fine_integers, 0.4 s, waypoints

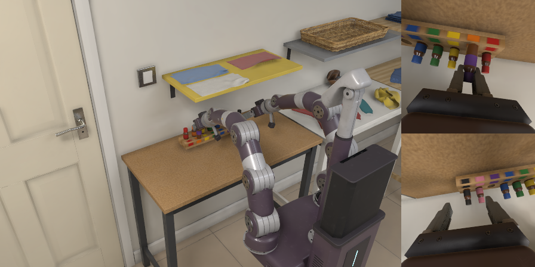R 591 -198 113, 77 5 -63, -5 100 1, 78. L 654 78 107, 76 -5 -65, 8 100 1, 24. Base. Camera -606 872 1027, 71 -45 -54, -55 -84 -2
59103,-19791,11282,-521,22527,377,7810,65389,7831,10717,915,22725,-321,2355,0,0,0

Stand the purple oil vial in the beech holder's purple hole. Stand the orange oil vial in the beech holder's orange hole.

57217,-27527,11317,-230,22610,105,8811,65315,-203,10677,1759,22680,-780,1985,-1,-6,0
